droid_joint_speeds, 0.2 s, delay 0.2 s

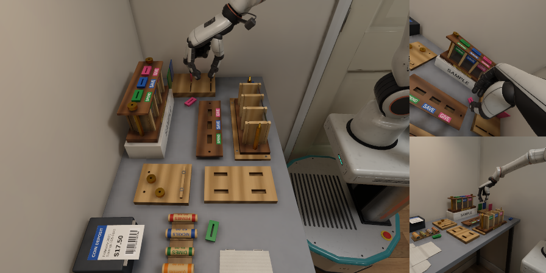R joints 11 9 97 7 43 -39, 692 -62 183, 5 1 -100, 99 9 5, 24, tips 22 44 177, 33 89 178, 9 89 178, -14 57 94, -30 55 84. Torso joints 377. Base. Camera 609 644 620, 9 -67 -73, -100 -10 -3

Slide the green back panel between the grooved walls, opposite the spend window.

[0.15, 0.68, -0.95, -0.09, 0.36, -0.16, 0.82, 0.000, 0.000, 0.000, 0.000, 0.000, 0.000, 0.000, 0.000, 0.000, 0.000, 0.000, 0.000, 0.000, 0.000, 0.000, 0.000, 0.000, 0.000, 0.00]
